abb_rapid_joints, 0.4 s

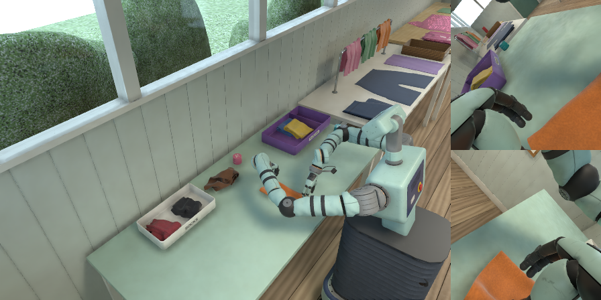R joints 90 27 -68 108 91 -66 30, 381 140 75, 0 5 -100, 3 100 5, 43, tips 13 12 105, 18 67 105, 3 67 105. L joints 74 46 -40 73 129 -95 -27, 599 138 74, 0 -5 -100, -1 100 -5, 43, tips 12 -11 104, 18 -67 105, 3 -67 106. Torso joints 158. Base. Camera -122 1302 1267, 54 -60 -59, -76 -64 -5
T_ROB_R: MoveAbsJ [90.4,26.7,-68.5,108.0,91.1,-66.0,30.1], vmax, fine, tool0;
T_ROB_R: g_MoveTo 42.6;
T_ROB_R: Set_thumb [12.7,11.9,104.6];
T_ROB_R: Set_index [17.7,67.1,105.4];
T_ROB_R: Set_middle [3.3,67.0,105.4];
T_ROB_L: MoveAbsJ [73.7,46.3,-40.2,72.9,129.3,-94.7,-27.3], vmax, fine, tool0;
T_ROB_L: g_MoveTo 42.8;
T_ROB_L: Set_thumb [12.4,-11.5,104.1];
T_ROB_L: Set_index [17.8,-66.7,105.4];
T_ROB_L: Set_middle [3.5,-66.9,105.5];
Set_torso [158.4];
Set_base [0.0,0.0,0.0];

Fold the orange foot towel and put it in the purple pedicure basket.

T_ROB_R: MoveAbsJ [89.6,21.4,-70.1,103.3,87.5,-64.7,30.0], vmax, fine, tool0;
T_ROB_R: g_MoveTo 41.0;
T_ROB_R: Set_thumb [12.6,13.4,104.6];
T_ROB_R: Set_index [17.7,66.6,105.4];
T_ROB_R: Set_middle [3.3,66.6,105.4];
T_ROB_L: MoveAbsJ [70.5,48.3,-38.8,71.7,130.4,-95.7,-31.5], vmax, fine, tool0;
T_ROB_L: g_MoveTo 40.5;
T_ROB_L: Set_thumb [12.4,-13.1,104.1];
T_ROB_L: Set_index [17.8,-66.2,105.4];
T_ROB_L: Set_middle [3.5,-66.5,105.5];
Set_base [-0.2,0.2,0.0];
